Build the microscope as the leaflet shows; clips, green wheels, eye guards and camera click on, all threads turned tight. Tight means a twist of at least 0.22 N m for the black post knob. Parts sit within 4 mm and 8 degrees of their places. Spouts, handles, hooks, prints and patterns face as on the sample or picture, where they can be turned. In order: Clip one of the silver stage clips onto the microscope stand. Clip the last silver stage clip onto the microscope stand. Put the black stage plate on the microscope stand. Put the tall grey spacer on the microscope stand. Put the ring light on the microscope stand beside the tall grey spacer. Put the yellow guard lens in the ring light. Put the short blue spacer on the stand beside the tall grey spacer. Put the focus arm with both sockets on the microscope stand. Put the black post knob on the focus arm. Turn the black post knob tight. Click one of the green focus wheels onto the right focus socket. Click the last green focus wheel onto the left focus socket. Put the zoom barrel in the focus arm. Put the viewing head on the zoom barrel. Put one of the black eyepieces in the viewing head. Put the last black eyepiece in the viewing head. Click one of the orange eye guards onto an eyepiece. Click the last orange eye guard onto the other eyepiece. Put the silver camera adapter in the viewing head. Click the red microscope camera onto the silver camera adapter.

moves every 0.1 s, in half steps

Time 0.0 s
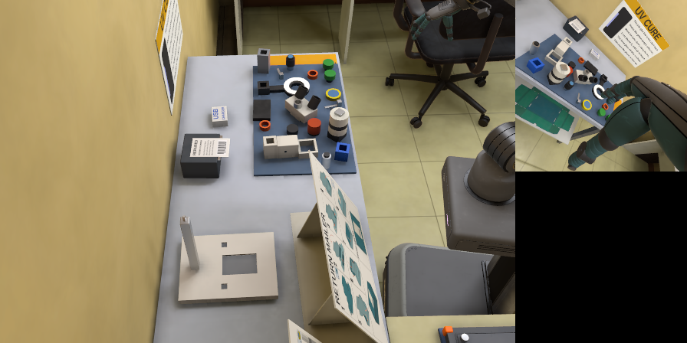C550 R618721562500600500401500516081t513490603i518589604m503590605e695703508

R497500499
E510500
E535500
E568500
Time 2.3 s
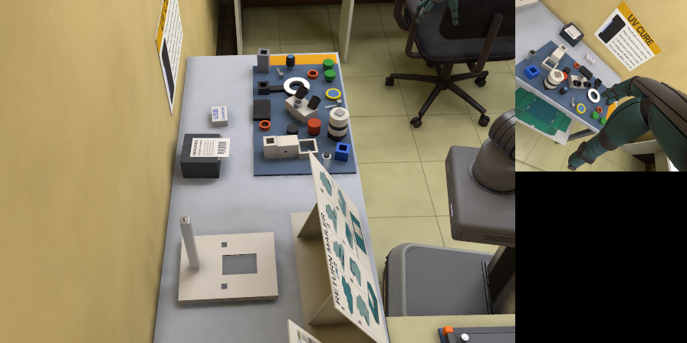C550 R618707562500600500401500516081t513490603i518589604m503590605e694690508

R498452500e500450500
R498456500e502452500
R498468500e504458500
hold
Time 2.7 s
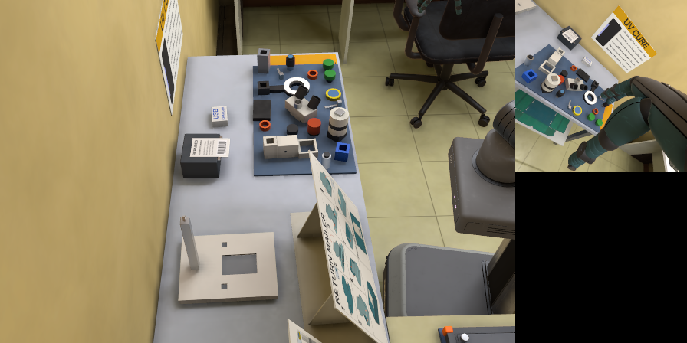C550 R618699562500600500401500516081t513490603i518589604m503590605e694681508

hold
hold
hold
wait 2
Re493490490
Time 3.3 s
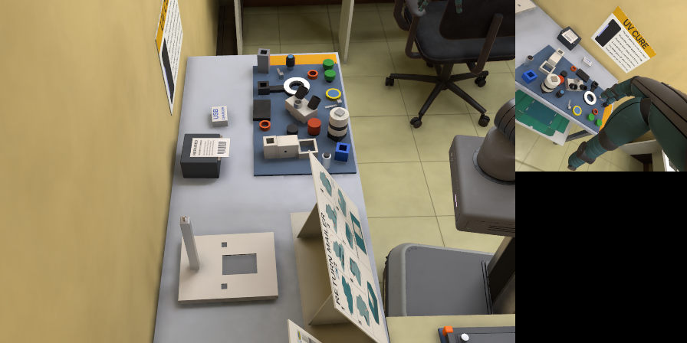C550 R618699562500600500401500516081t513490603i518589604m503590605e695680508

Re485478477
Re476470465
Re476474471
hold
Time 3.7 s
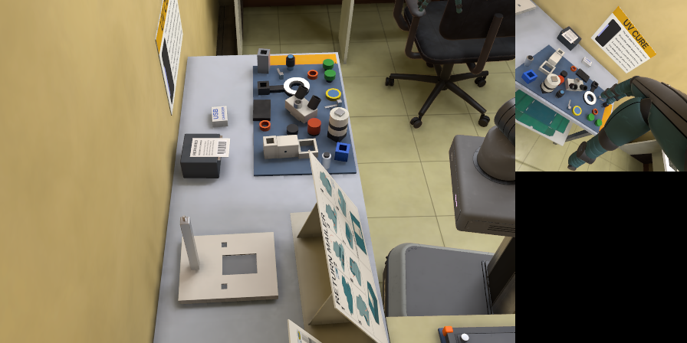C550 R618699562500600500401500516081t513490603i518589604m503590605e691676503

hold
R498500502
hold
hold
B502499503
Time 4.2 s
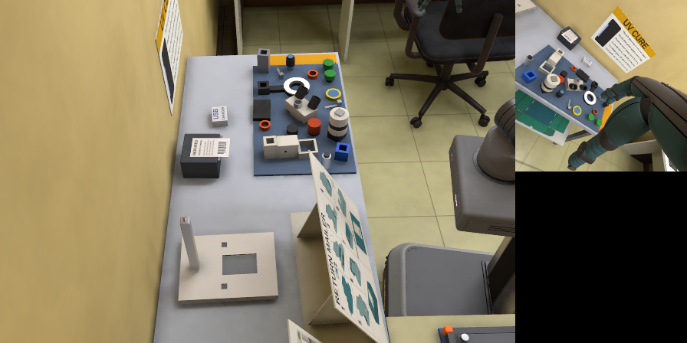C550 R618699562500600500401500516081t513490603i518589604m503590605e691675503

B510497512
B521493525
B532489539
B542486551
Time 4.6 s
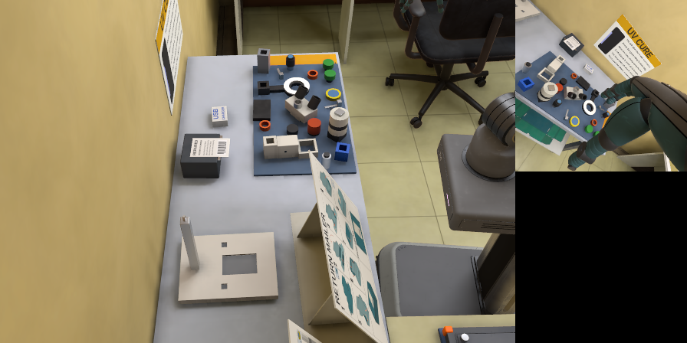C550 R606698561500600500400500509081t513490603i518589604m503590605e682675508

B550485561
B557483569
B562482575
B565481578
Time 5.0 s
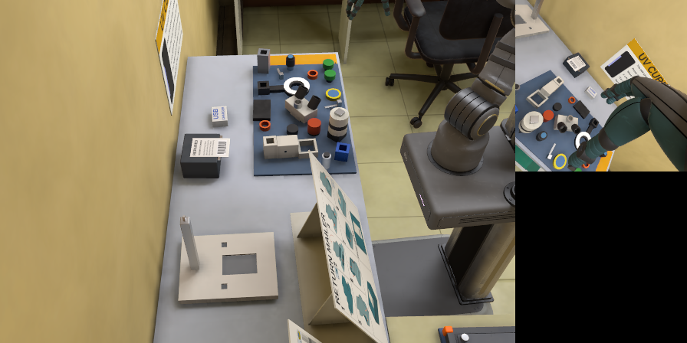C550 R564699556500600500401500487081t513490603i518589604m503590605e655675518

B565482579
B563482577
B559483572
B553484565
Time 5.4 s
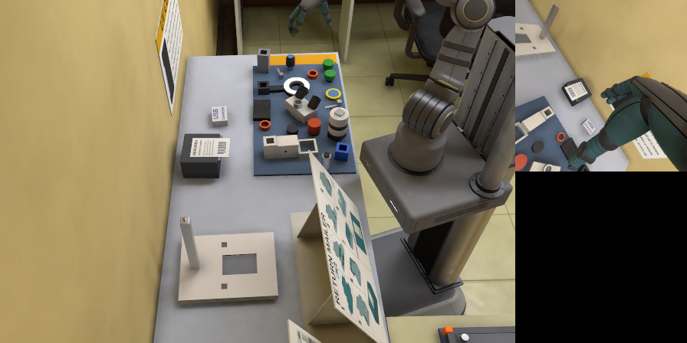C550 R526699541500600500406500466081t513490603i518589604m503590605e623675524

B545486555
B536488544
B526492532
B514495519
